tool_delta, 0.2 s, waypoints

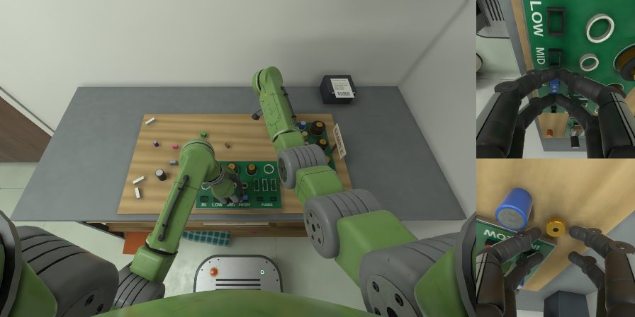R 167 700 578, 30 94 16, -48 1 88, 32, tips 18 -24 147, 18 24 147, -18 24 147, -18 -24 147. L -8 669 249, 34 94 1, 0 -1 100, 0, tips 18 8 145, 18 -5 146, -18 -6 146, -18 6 146. Base. Head 0 60. Camera 734, 0 87 50, 100 0 0

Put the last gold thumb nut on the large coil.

R502500505500500500491t500505500i500495500m500495500r500505500 L500500500t500500501i500500501m500499500r500501500 B500500500
